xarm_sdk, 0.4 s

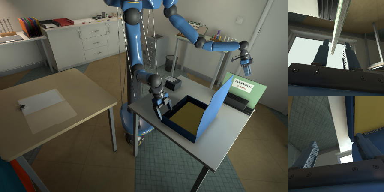R 578 -380 205, 34 17 -92, -1 98 18, 90. L 787 395 284, 51 0 -86, 0 100 0, 34. Base. Camera 965 -986 856, -55 58 -60, 70 71 5
right.set_servo_cartesian([578.0, -379.7, 204.6, 169.1, 19.7, 176.8])
right.set_gripper_position(811)
left.set_servo_cartesian([787.2, 394.8, 284.0, 179.8, 30.7, -179.8])
left.set_gripper_position(307)
base.move(0.0, 0.0, 0.0)

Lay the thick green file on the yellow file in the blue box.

right.set_servo_cartesian([577.7, -379.9, 204.7, 169.1, 19.7, 176.8])
left.set_servo_cartesian([790.0, 394.3, 272.9, 179.8, 30.7, -179.9])
